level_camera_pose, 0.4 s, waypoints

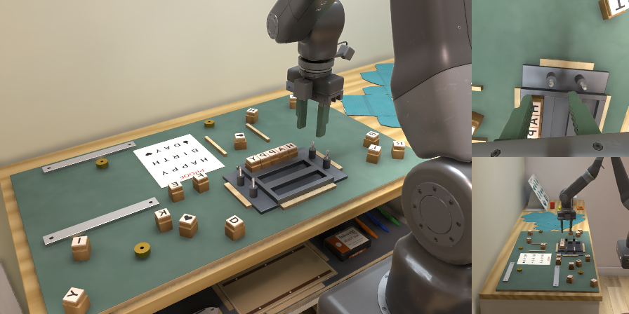R 146 429 812, -1 100 0, 66 0 -75, 42. Base. Camera 528, -2 52 85, 100 3 0
R536607453499600500566500425042 B500500500

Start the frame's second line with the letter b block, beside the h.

R575612468500600500581500441042
